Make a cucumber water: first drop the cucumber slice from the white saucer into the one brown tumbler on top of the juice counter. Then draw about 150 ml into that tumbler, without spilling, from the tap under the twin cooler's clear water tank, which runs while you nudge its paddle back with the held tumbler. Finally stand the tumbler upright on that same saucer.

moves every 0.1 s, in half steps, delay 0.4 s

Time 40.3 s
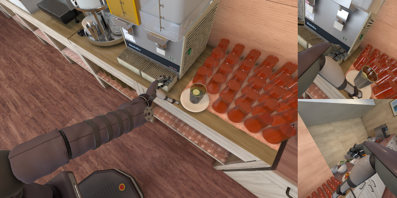C562 R504552181543529586587463468114t515476637i521609641m504609641r487610636l472611618e371563118 L513648336584552516518501402109t516520638i521396640m504395640r487395636l473397622e421569247

hold
hold
hold
hold
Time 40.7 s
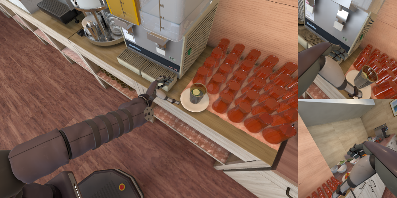C562 R504552181543529586587463468114t515476637i521609641m504609641r487610636l472611618e371563118 L513648336584552516518501402109t516520638i521396640m504395640r487395636l473397622e421569247

done
